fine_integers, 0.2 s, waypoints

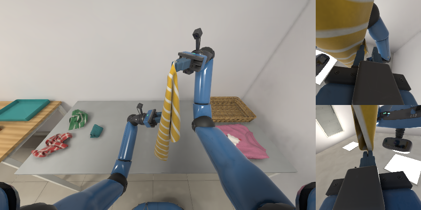R 454 -60 1514, -73 68 8, -68 -73 0, 2. L 477 -50 1244, -22 -89 41, 97 -24 -1, 24. Base. Head 0 42. Camera 114 0 1650, 74 0 -67, 0 -100 0
45373,-6027,151370,-16960,6753,18464,199,47666,-5011,124393,10273,8109,-15930,2375,0,0,0,-4,7338

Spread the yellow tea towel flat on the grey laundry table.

45360,-6013,151383,-16960,6748,18474,43,47603,-5414,124558,10273,8103,-15932,2375,-5,-11,1,-4,7358
